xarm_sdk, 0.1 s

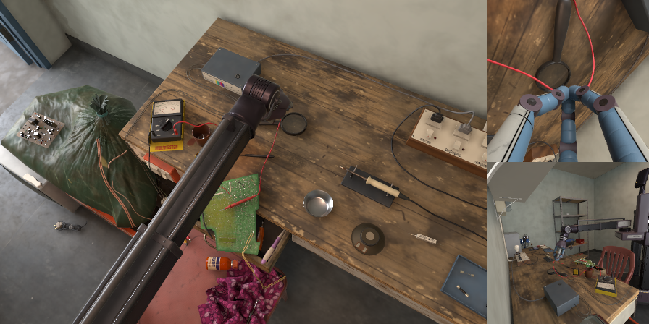R 791 809 116, 26 37 -89, 58 67 46, 0, tips 0 -5 148, 5 4 148, -6 4 148. Camera 631 169 1059, 2 47 -88, 97 -22 -10
arm.set_servo_cartesian([791.4, 809.2, 116.0, 152.8, -2.4, 140.2])
arm.set_gripper_position(0)
arm.move_thumb(0.0, -5.2, 147.6)
arm.move_index(5.4, 4.0, 148.2)
arm.move_middle(-5.7, 4.2, 147.8)

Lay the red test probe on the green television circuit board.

arm.set_servo_cartesian([809.5, 796.0, 115.8, 152.6, -1.8, 138.1])
arm.set_gripper_position(12)
arm.move_thumb(0.0, 6.8, 140.6)
arm.move_index(-9.4, -5.5, 138.4)
arm.move_middle(8.4, -4.7, 138.5)
